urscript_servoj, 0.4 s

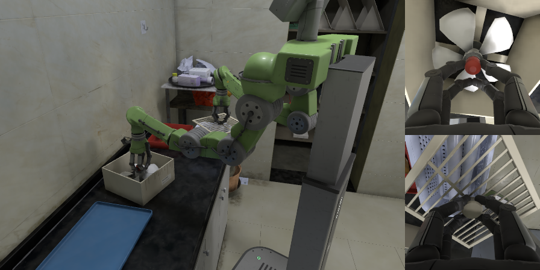R joints 10 -11 92 35 112 157 -108, 506 -273 195, 0 0 -100, -87 -50 0, 6, tips 20 -10 145, 18 12 145, -18 8 145, -18 -10 145. L joints 1 24 44 36 133 130 -123, 624 211 98, -1 0 -100, 26 -97 0, 21, tips 20 19 146, 18 -18 146, -18 -5 141, -18 5 141. Torso joints 647. Base. Camera -237 934 788, 53 -73 -43, -81 -58 0
servoj([0.1775, -0.1889, 1.6064, 0.6072, 1.9617, 2.7375, -1.8797]) # right
rq_move(243) # right
set_thumb([0.020, -0.010, 0.145]) # right
set_index([0.018, 0.012, 0.145]) # right
set_middle([-0.018, 0.008, 0.145]) # right
set_ring([-0.018, -0.010, 0.145]) # right
servoj([0.0260, 0.4151, 0.7634, 0.6204, 2.3263, 2.2633, -2.1540]) # left
rq_move(212) # left
set_thumb([0.020, 0.019, 0.146]) # left
set_index([0.018, -0.018, 0.146]) # left
set_middle([-0.018, -0.005, 0.141]) # left
set_ring([-0.018, 0.005, 0.141]) # left
set_torso([0.647])
set_base([0.000, 0.000, 0.0000])

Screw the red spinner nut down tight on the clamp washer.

servoj([0.0408, -0.1969, 1.6001, 0.6299, 1.9339, 2.7685, -1.7861]) # right
rq_move(255) # right
set_thumb([0.015, 0.014, 0.131]) # right
set_index([0.023, -0.029, 0.114]) # right
set_middle([-0.013, -0.028, 0.117]) # right
set_ring([-0.012, 0.026, 0.121]) # right
servoj([0.0264, 0.4153, 0.7641, 0.6194, 2.3273, 2.2615, -2.1620]) # left
rq_move(208) # left
set_thumb([0.020, 0.020, 0.146]) # left
set_index([0.018, -0.020, 0.146]) # left
set_middle([-0.018, -0.006, 0.142]) # left
set_ring([-0.018, 0.007, 0.142]) # left
set_base([0.000, 0.000, 0.0002])
